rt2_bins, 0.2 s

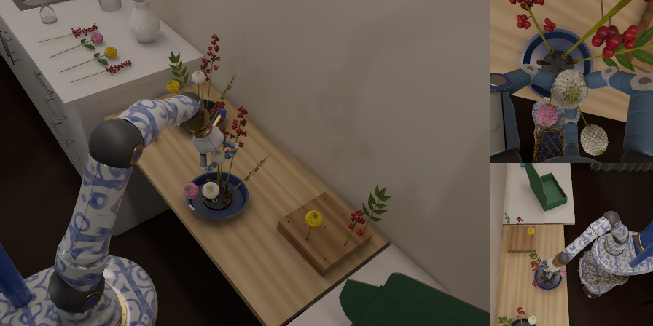R 564 192 1006, 37 -5 -93, -13 -99 0, 40, tips 0 -31 133, 23 13 132, -23 13 133. Base. Camera 39 -532 1911, 46 53 -72, 79 -60 6

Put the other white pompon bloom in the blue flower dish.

0 128 129 127 128 128 128 187 128 128 128 129 129 129 127 129 128 128 128 128
